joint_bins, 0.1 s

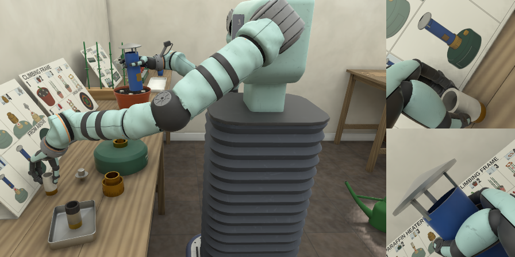R joints 0 15 -9 131 35 -43 95, 451 -131 314, 49 87 -4, 87 -49 0, 21, tips 12 22 103, 17 64 106, 3 46 104. L joints 49 29 -43 51 57 -49 26, 631 220 47, 0 0 -100, -98 21 0, 25, tips 12 -17 105, 18 -56 106, 3 -53 105. Torso joints 341. Base. Camera 246 894 495, -4 -92 -39, -100 3 2

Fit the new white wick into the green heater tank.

128 128 128 128 128 128 128 18 128 128 128 128 128 128 128 128 128 128 128 128 129 128 127 129 29 128 127 128 128 129 128 128 128 128 128 128 128 128
